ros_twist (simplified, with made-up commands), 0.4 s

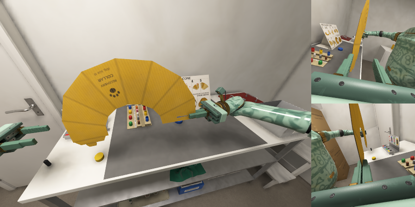R 445 -231 268, -1 100 -8, 100 0 -7, 1. L 442 319 275, 1 -100 0, -100 -1 6, 50. Base. Camera 141 -17 549, 82 -16 -55, -20 -98 0

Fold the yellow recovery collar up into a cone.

right_twist: {linear: {x: 0.000, y: 0.000, z: 0.000}, angular: {x: 0.00, y: 0.00, z: 0.00}}
right_gripper: {position: 0.000}
left_twist: {linear: {x: 0.044, y: -0.033, z: -0.009}, angular: {x: -0.03, y: 0.03, z: -0.15}}
left_gripper: {position: 0.050}
cmd_vel: {linear: {x: 0.000, y: 0.000}, angular: {z: 0.000}}
